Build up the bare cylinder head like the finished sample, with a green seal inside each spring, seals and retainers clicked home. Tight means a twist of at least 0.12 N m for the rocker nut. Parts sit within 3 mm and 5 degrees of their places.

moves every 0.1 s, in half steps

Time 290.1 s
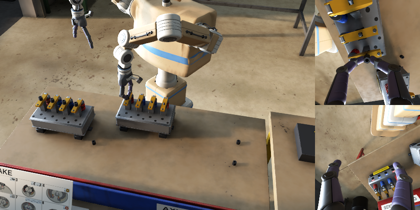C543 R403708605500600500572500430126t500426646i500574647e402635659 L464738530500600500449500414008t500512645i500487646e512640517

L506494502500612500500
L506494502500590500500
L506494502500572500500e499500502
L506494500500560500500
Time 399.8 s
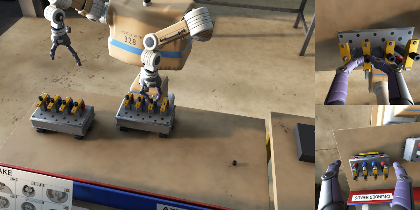C543 R391708559500600500594500467126t500426646i500574647e367635607 L494738524500600500404500527008t500512645i500487646e540636523

L502496501500558500500
L502496501500556500500
L504496501500556500500
L504496501500558500500
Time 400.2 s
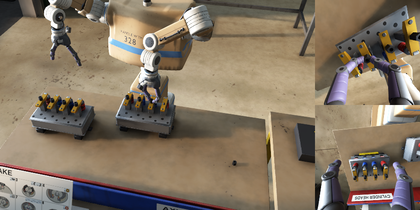C543 R391708559500600500594500467126t500426646i500574647e367635607 L494738524500600500423500564008t500512645i500487646e540636524

L502496501499558502500
L502496501499558502500e498490508
L502496501500556500500
L502496501500556500500
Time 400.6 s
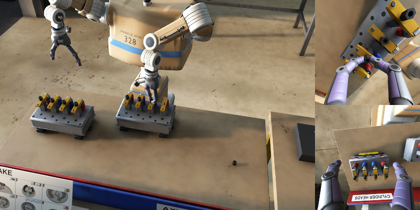C543 R391708559500600500594500467126t500426646i500574647e367635607 L494738524500600500455500589008t500512645i500487646e539634525

L502496501500556500500
L502498501500478500500
hold
hold
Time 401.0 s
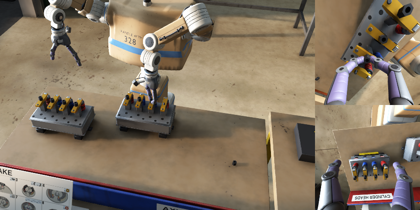C543 R391708559500600500594500467126t500426646i500574647e367635607 L494738524501600500458501591008t500512644i500487645e539634525

hold
hold
L502498501500518500500t500461471i500553449
L502498501500536500500
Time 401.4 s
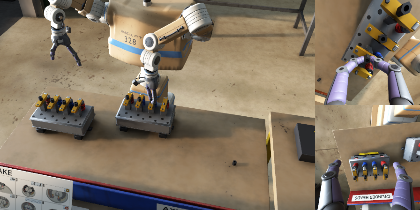C543 R391708559500600500594500467126t500426646i500574647e367635607 L494738524501600500460501592008t500512645i500487645e539634525

L502498501499546502500
L502498501499542502500
L502498501500528500500
hold
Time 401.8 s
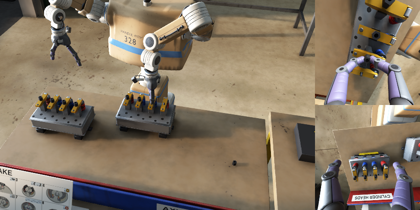C543 R391708559500600500594500467126t500426646i500574647e367635607 L494738524501600499487501599008t500512645i500487645e538634526

hold
L504496501500500500500t500468480i500545465
L504494501500496500500t500488495i500519492e499496504
L502496501500490500500t500501500i500499500e499496504
